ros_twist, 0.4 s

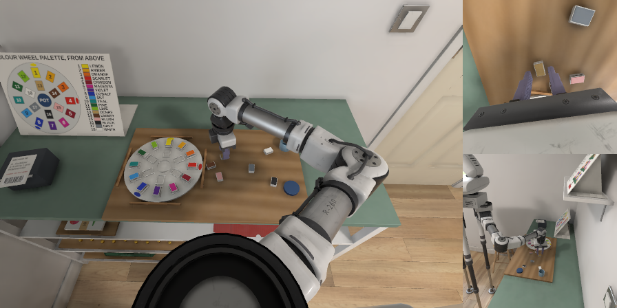R 719 -41 50, 1 1 -100, -98 -21 -1, 33. Base. Head -7 53. Camera 244 -9 668, 60 -7 -80, -12 -99 0

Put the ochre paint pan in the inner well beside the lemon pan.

twist: {linear: {x: 0.000, y: -0.003, z: -0.025}, angular: {x: 0.00, y: 0.00, z: 0.02}}
gripper: {position: 0.033}
cmd_vel: {linear: {x: 0.000, y: 0.000}, angular: {z: 0.000}}
head: {pan: 0.00, tilt: 0.00}
